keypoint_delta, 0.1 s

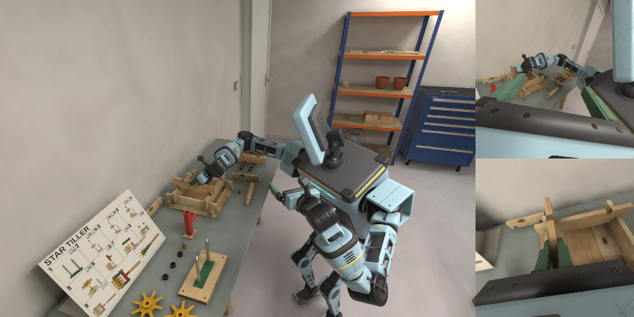R -251 769 1138, -73 63 25, 33 0 95, 13. L 168 520 758, -33 7 94, 94 3 33, 110. Base. Camera 927, -1 48 88, 100 1 0

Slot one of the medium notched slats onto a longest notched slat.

R500513500504499513496499489 L500500500500500500500500500 B500500500
